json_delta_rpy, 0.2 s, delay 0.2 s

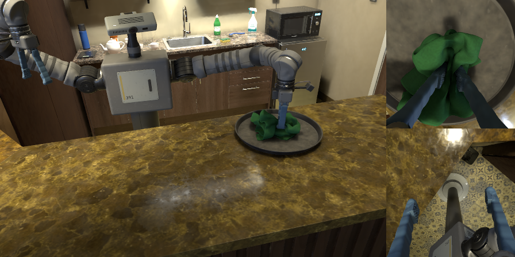R 326 -354 289, 0 0 -100, -66 -75 0, 124. L 483 570 53, 0 0 -100, 95 -32 0, 11. Camera 1439 109 645, -86 9 -51, 14 99 -5

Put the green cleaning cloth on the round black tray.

{"left": {"position": {"x": 0.3, "y": -0.2, "z": 0.3}, "grip": 0.61}}
